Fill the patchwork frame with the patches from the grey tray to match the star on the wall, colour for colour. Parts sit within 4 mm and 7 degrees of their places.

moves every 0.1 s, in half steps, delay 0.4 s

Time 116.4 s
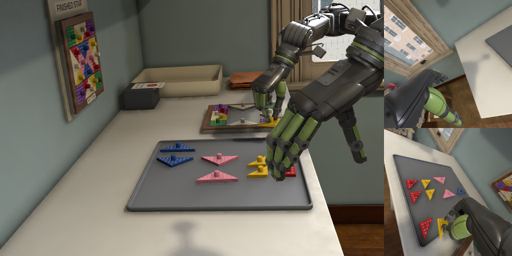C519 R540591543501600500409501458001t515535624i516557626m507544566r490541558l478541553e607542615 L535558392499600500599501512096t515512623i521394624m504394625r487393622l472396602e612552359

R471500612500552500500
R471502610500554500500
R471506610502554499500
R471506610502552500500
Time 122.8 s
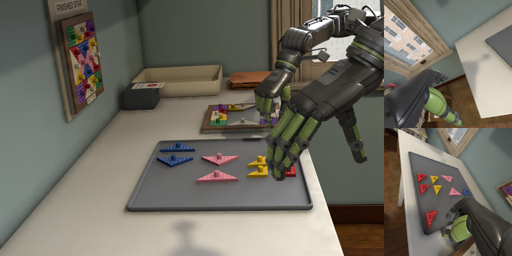C519 R546597537501600501427501432014t515526625i515567625m506543574r490541566l479539560e606544614 L535558392499600500599501512096t515512623i521394624m504394625r487393622l472396602e612552359

hold
hold
hold
hold
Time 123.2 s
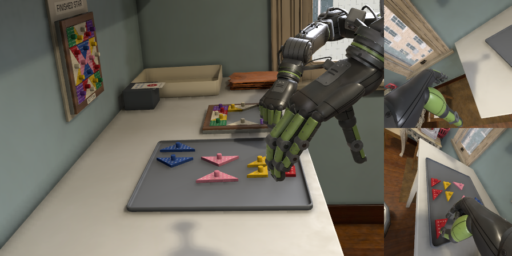C519 R548602531501600501434501425014t515526625i515567625m506543574r490541566l479539560e603545613 L535558392499600500599501512096t515512623i521394624m504394625r487393622l472396602e612552359

hold
R501500502
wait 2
R500498500
hold
R502502500t500506500i500495500
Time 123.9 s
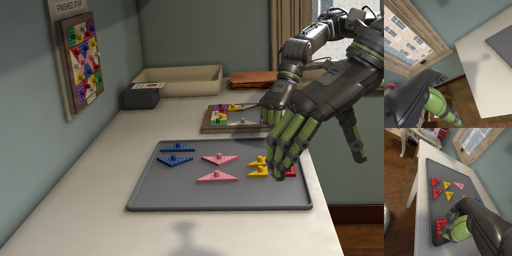C519 R548602532501600500434501425014t515526625i515567625m506543574r490541566l479539560e604545613 L535558392499600500599501512096t515512623i521394624m504394625r487393622l472396602e612552359

R502512500
R502516500t500505500i500495500
R502512500t500505500i500494500
R502506500t500505500i501495500
Rt500505500i501494500
Rt500502499i500498499
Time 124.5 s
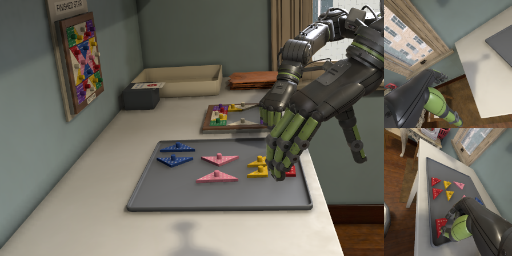C519 R548603532501600500434501425008t515531625i515564626m506543574r490541566l479539560e604545613 L535558392499600500599501512096t515512623i521394624m504394625r487393622l472396602e612552359

Rt501506498i501494498m500500499r500500499l500500499
Rt501507497i501493497m500500497r500500497l501500497
Ri501493498
R502492500m500500497r500500497l501501497
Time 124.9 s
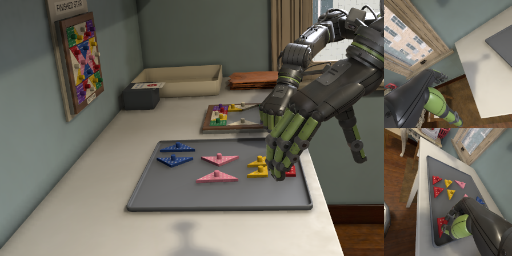C519 R548605532501600500434501425001t515535625i516559626m506544574r490541566l478539560e604546613 L535558392499600500599501512096t515512623i521394624m504394625r487393622l472396602e612552359

R502482500m500500497r500500497l500500498
R501472502m500500497l500500498
R500464510m500500497r500500497l500501498
R497456530
R493452554m500500497r500501498l500501499
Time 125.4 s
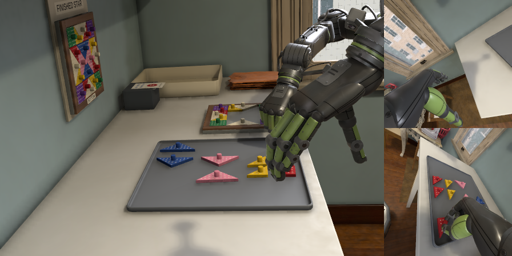C519 R548604532501600500434501425001t515535624i516558626m506544571r490540562l479540556e604545613 L535558392499600500599501512096t515512623i521394624m504394625r487393622l472396602e612552359

R490458582
R488474608
R484486626
R483492630502500500500
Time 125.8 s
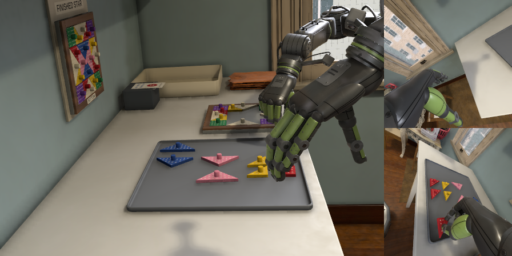C519 R548598535501600500434501425001t515535624i516558626m506544568r490540560l479540554e607544614 L535558392499600500599500512096t515512623i521394624m504394625r487393622l472396602e612552359

R484496626
R484502626e528498505
R483504628500500500500e514506503
R484506626
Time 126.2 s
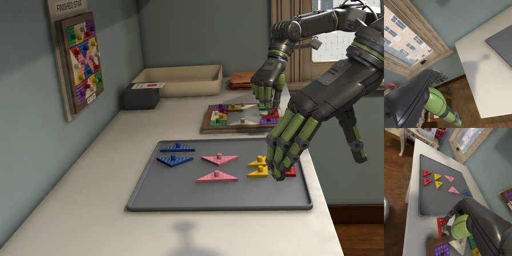C519 R544591561501600500434500425001t515535624i516558626m506544566r490541559l478541553e623539618 L535558392499600500599501512096t515512623i521394624m504394625r487393622l472396602e612552359

R487512614
R490520592
R491528564
R495534538
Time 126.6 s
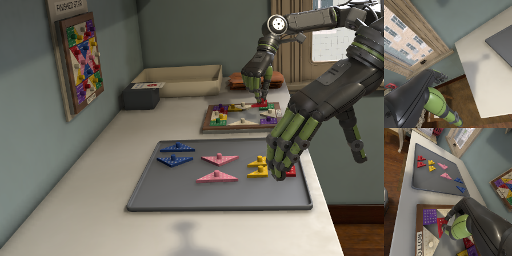C519 R540592589501600499434500425001t515535624i516558626m506544566r490541559l478541553e627539618 L535558392499600500599501512096t515512623i521394624m504394625r487393622l472396602e612552359

R498528518
hold
R500500500
hold
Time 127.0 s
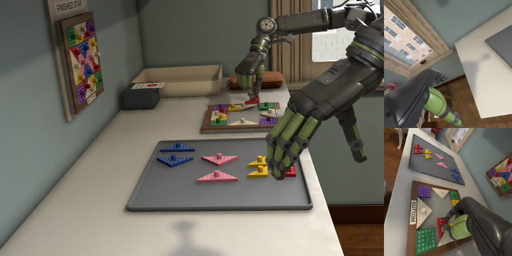C519 R538597607501600499434500425001t515535624i516558626m506544566r490541559l478541553e624540618 L535558392499600500599501512096t515512623i521394624m504394625r487393622l472396602e612552359

hold
hold
hold
R503496497
hold
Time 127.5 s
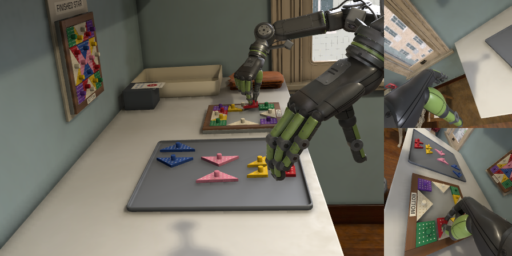C519 R538600609501600500434500425001t515535624i516558626m506544566r490541559l478541553e623540618 L535558392499600500599501512096t515512623i521394624m504394625r487393622l472396602e612552359

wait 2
R500500498
R500502498500498500500
R500508498
R500510500
R503508503
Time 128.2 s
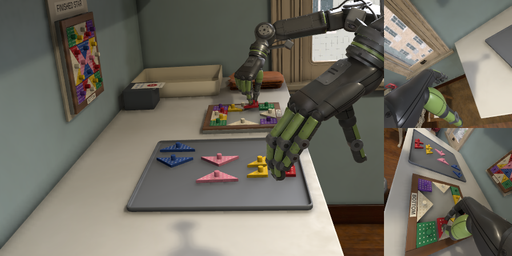C519 R538600609501600500434500425001t515535624i516558626m506544566r490541559l478541553e623540618 L535558392499600500599501512096t515512623i521394624m504394625r487393622l472396602e612552359

R507504506
R505504505
R501504502
R500502498
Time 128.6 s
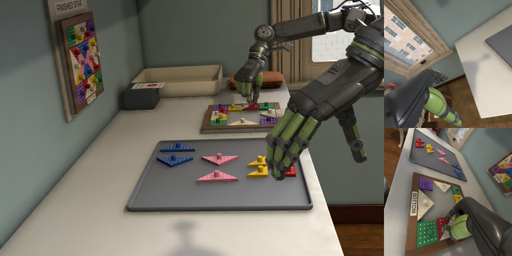C519 R538602609501600500435500424001t515535624i516558626m506544566r490541559l478541553e622540618 L535558392499600500599501512096t515512623i521394624m504394625r487393622l472396602e612552359

hold
hold
Rt501505499i501495499r500501499
Rt500502500i500498500r500501500
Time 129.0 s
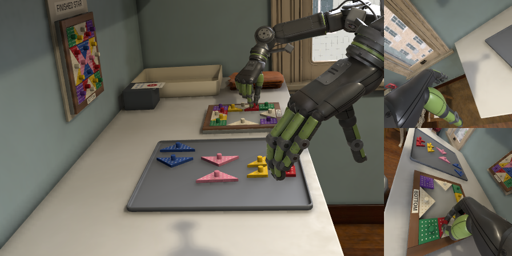C519 R539603610501600500435500424001t515535624i516558625m506544566r490541559l478541553e623540618 L535558392499600500599501512096t515512623i521394624m504394625r487393622l472396602e612552359

Rt500499500i500501500r500499500
Rt500497500i499503500r500499500
Rt500495500i499505500
Rt500492500i499509500m500500502r500500502l500499502
Rt500495500i499510500m500501504l500499504
Rt500498500i499509499m500500504r500501504
Ri500502500m500501504r500500504l501499504
Ri500499500m500500502r499500503
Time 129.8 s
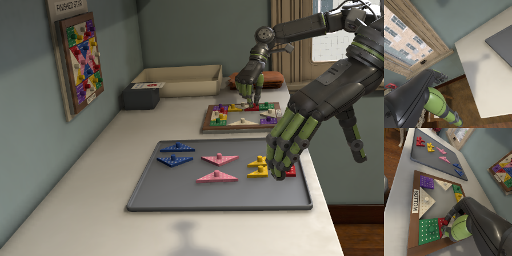C519 R539603610501600500435500424009t515529624i515562625m506544566r490541559l478540554e623540618 L535558392499600500599501512096t515512623i521394624m504394625r487393622l472396602e612552359

Rt501500500i500497500m500500502
R500488500i500498500m500500502r500500502
R500478498
R500468492500498500500m500500502
